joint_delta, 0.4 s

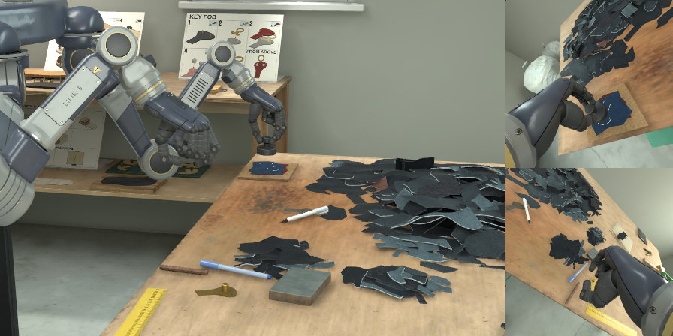R joints 60 68 -50 112 60 -101 26, 470 -274 173, 0 0 -100, 100 9 0, 10, tips 18 29 106, 18 65 108, 6 43 74, -10 40 66, -22 39 59. L joints 23 37 7 105 10 -107 -18, 489 370 85, 1 0 -100, -99 -12 -1, 15, tips 15 -30 124, 25 -60 126, 6 -61 125, -10 -41 57, -22 -41 52. Torso joints 424. Base. Camera 851 -1585 532, -19 95 -25, 98 20 0

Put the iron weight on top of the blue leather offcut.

R501499500501500500500501t500500500i500500500m500500500r500500500l500500500 L489457498506505531497485t503482494i498510497m500509496r500498499l501500500 B500500500
